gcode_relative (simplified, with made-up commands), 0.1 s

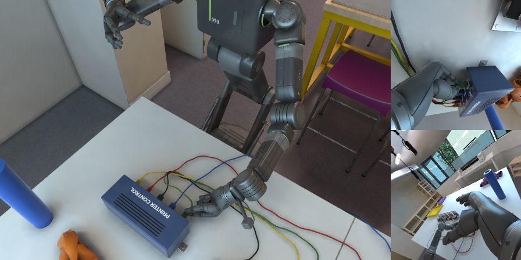R 434 -65 428, -4 98 -18, 99 6 9, 96, tips 15 -12 123, 21 106 124, 4 106 125, -13 107 122, -28 104 102. L 643 310 45, 70 -70 -13, 14 -3 99, 0, tips 12 -44 122, 16 -59 126, 7 -45 64, -10 -43 56, -22 -42 51. Base. Camera 915 598 953, -46 -42 -78, -64 76 -3

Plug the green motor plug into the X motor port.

T2 G91 G1 X1.0 Y-0.1 Z0.6
